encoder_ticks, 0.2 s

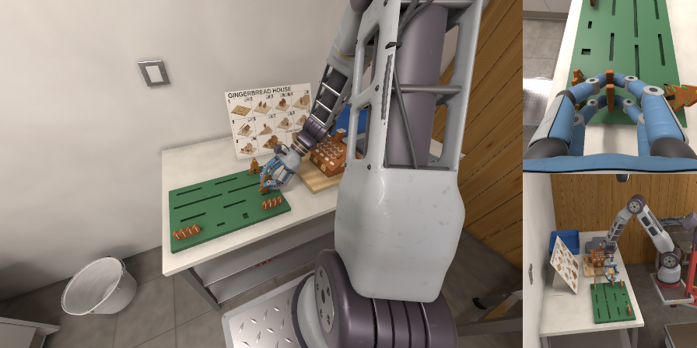R joints 26 31 124 45 59 -67, 680 -26 74, -3 69 -72, 100 7 3, 3, tips 19 -9 146, 18 10 146, -18 10 146, -18 -9 147. Torso joints 406. Base. Camera 290 159 531, 67 -27 -69, -38 -93 0
2347,2399,3456,2559,2721,1288,3,19,-9,146,18,10,146,-18,10,146,-18,-9,147,406,0,0,2048

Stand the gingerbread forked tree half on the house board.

2334,2376,3436,2511,2730,1244,0,19,-1,142,18,-2,141,-18,-2,140,-18,6,140,406,0,0,2048
